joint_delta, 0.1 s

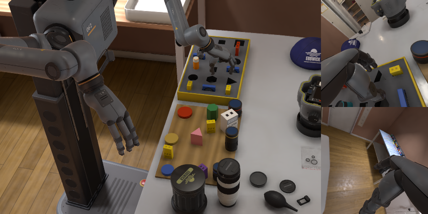R joints 63 138 -55 109 -73 65 -152, 420 -477 600, -1 0 -100, 87 -50 -1, 96, tips 17 -13 122, 29 106 123, 6 107 125, -18 107 121. L joints 24 84 -77 112 4 -45 112, 465 379 132, 0 0 -100, -91 -42 0, 60, tips 17 -8 124, 27 -85 125, 6 -86 125, -13 -40 67. Torso joints 759. Base. Camera 895 -1243 1517, -30 66 -69, 93 35 -7

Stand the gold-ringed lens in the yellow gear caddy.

L534432503506529432457501t500500500i500500500m500500500r500500500 B500500500
